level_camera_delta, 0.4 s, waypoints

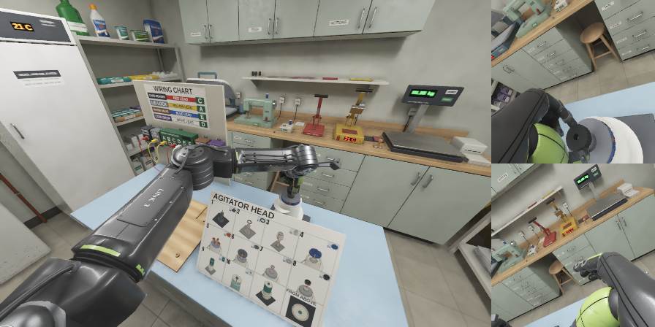R 503 178 143, -60 38 70, 77 4 63, 96, tips 15 -12 123, 21 106 124, 4 106 125, -13 107 122, -28 104 102. L 182 427 496, 0 100 0, -4 0 -100, 18, tips 17 -24 124, 15 -69 125, 7 -44 73, -10 -40 65, -22 -39 58. Base. Camera 648, 0 53 85, 100 0 0

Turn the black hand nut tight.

R500501500500500500500 L500499501500594500484t499480495i502519495m500500496r500500496l501499496 B500500500
